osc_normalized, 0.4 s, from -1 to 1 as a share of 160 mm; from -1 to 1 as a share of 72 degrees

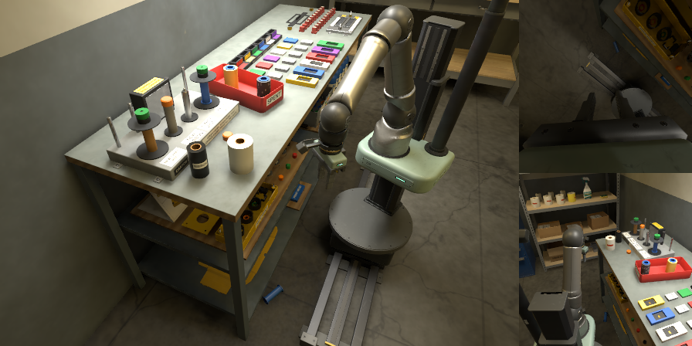R 521 11 850, 0 0 -100, -42 -91 0, 37. Base. Camera 1182 395 1546, -52 -53 -67, -70 71 -1

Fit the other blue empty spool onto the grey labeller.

[0.000, -0.003, -0.225, 0.000, 0.000, 0.000, 0.33, 0.000, 0.000, 0.000]
